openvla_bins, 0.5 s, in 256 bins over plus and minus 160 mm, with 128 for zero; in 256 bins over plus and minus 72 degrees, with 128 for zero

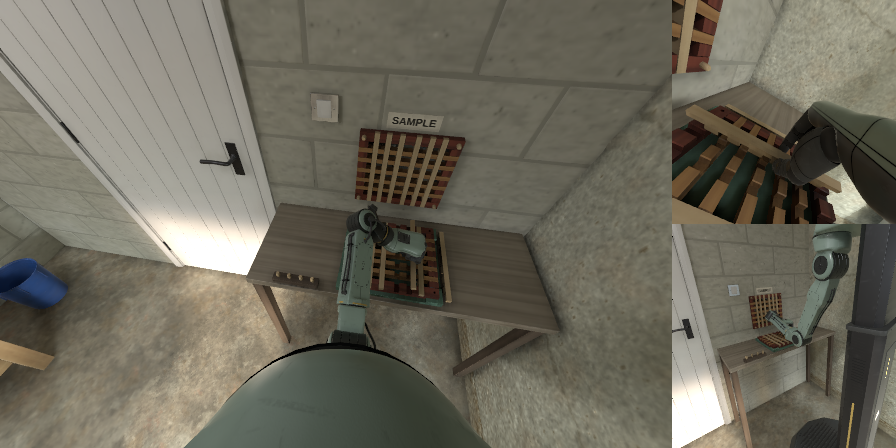R 264 108 867, 31 57 76, 93 -3 -36, 2, tips 20 42 148, 21 71 150, 9 54 76, -14 52 67. Base. Head 1 49. Camera 796, 0 -66 -76

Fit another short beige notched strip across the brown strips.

128 138 139 128 129 128 0 128 128 128 128 128 128 128 128 128 128 128 128 128 128 128 128 128
